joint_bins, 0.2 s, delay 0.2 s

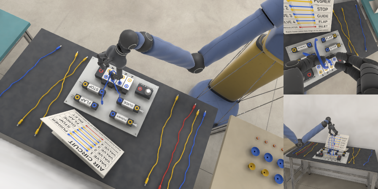R joints 31 19 39 96 -17 -109 75, 744 -795 342, 30 -25 -92, -28 -95 17, 25, tips 0 -25 159, 15 22 160, -15 22 160. Torso joints 922. Base. Camera 1056 -482 1251, -32 -10 -94, -56 82 10

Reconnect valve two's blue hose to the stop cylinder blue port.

128 128 128 128 128 128 128 23 128 129 129 128 127 128 128 127 128 128 128 128 128
